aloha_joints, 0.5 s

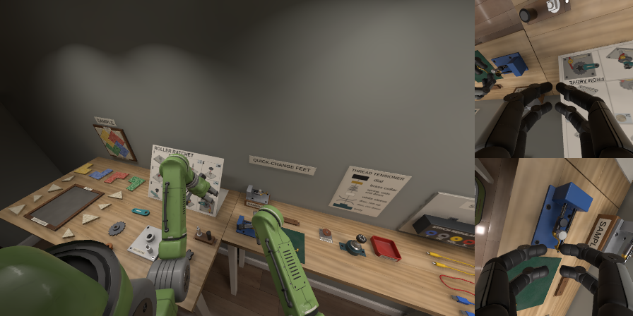R joints -36 -25 85 47 20 -98 42, 512 57 56, 44 10 -89, 82 37 44, 17, tips 18 -17 131, 18 16 131, -18 16 131, -18 -16 131. L joints 23 -10 64 80 90 -156 -48, 521 293 163, 38 -21 -90, 28 95 -11, 4, tips 18 10 147, 18 -10 146, -18 -10 146, -18 10 146. Torso joints 749. Base. Camera 115 30 712, 77 26 -58, 32 -95 0
[0.409, -0.166, 1.122, 1.391, 1.575, -2.731, -0.836, 0.04, 0.018, 0.010, 0.147, 0.018, -0.010, 0.146, -0.018, -0.010, 0.146, -0.018, 0.010, 0.146, -0.620, -0.441, 1.483, 0.818, 0.350, -1.716, 0.727, 0.13, 0.018, -0.017, 0.131, 0.018, 0.016, 0.131, -0.018, 0.016, 0.131, -0.018, -0.016, 0.131, 0.749, 0.000, 0.000, 0.000]

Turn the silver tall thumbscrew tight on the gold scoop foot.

[0.411, -0.169, 1.122, 1.391, 1.580, -2.733, -0.842, 0.03, 0.018, 0.010, 0.147, 0.018, -0.010, 0.147, -0.018, -0.009, 0.146, -0.018, 0.010, 0.146, -0.559, 0.173, 1.298, 0.349, 0.801, -2.243, 0.467, 0.14, 0.018, -0.017, 0.131, 0.018, 0.017, 0.131, -0.018, 0.016, 0.131, -0.018, -0.016, 0.131, 0.750, 0.000, 0.000, 0.000]
